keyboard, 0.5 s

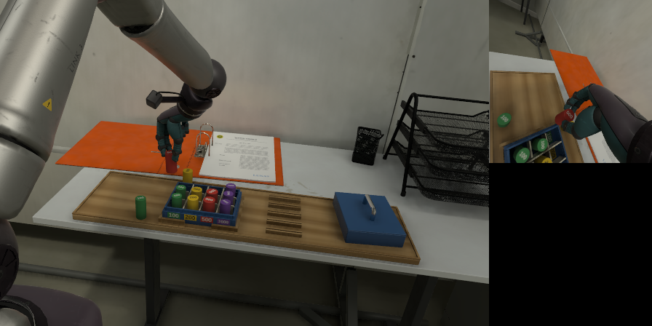R -140 408 858, 0 100 1, -63 -1 78, 20, tips 15 28 125, 24 63 126, 6 63 125, -10 41 57, -21 40 52. Base. Camera 538, 4 44 90, 100 -8 0

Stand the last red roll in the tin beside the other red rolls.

> d82 f4 s17 x15 ring 0 1 -1 little -1 2 -1
